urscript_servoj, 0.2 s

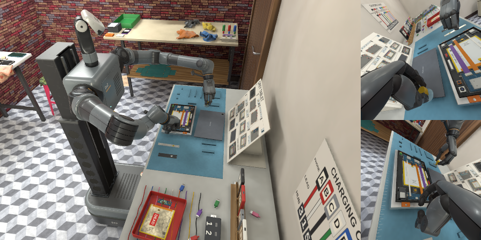R joints 88 59 -116 134 23 -34 75, 408 9 47, 0 -1 -100, 58 82 -1, 1, tips 17 34 107, 25 59 109, 6 43 74, -13 40 66. L joints 35 62 -29 92 99 -71 -48, 588 265 80, -1 -4 -100, -32 95 -4, 14, tips 17 -29 124, 25 -59 125, 6 -59 125, -14 -43 56. Torso joints 620. Base. Camera 608 -926 950, -12 75 -65, 99 14 -1
servoj([1.5400, 1.0283, -2.0204, 2.3340, 0.3961, -0.6020, 1.3104]) # right
rq_move(253) # right
set_thumb([0.017, 0.034, 0.107]) # right
set_index([0.025, 0.059, 0.109]) # right
set_middle([0.006, 0.043, 0.074]) # right
set_ring([-0.013, 0.040, 0.066]) # right
servoj([0.6142, 1.0817, -0.5124, 1.6143, 1.7310, -1.2308, -0.8442]) # left
rq_move(219) # left
set_thumb([0.017, -0.029, 0.124]) # left
set_index([0.025, -0.059, 0.125]) # left
set_middle([0.006, -0.059, 0.125]) # left
set_ring([-0.014, -0.043, 0.056]) # left
set_torso([0.620])
set_base([0.000, 0.000, 0.0000])

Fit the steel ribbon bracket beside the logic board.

servoj([1.6102, 1.1205, -2.1200, 2.3407, 0.4401, -0.4094, 1.1119]) # right
rq_move(252) # right
set_middle([0.006, 0.043, 0.075]) # right
rq_move(255) # left
set_thumb([0.022, -0.063, 0.110]) # left
set_index([0.023, -0.038, 0.116]) # left
set_middle([0.006, -0.045, 0.118]) # left
set_base([0.000, 0.000, 0.0005])
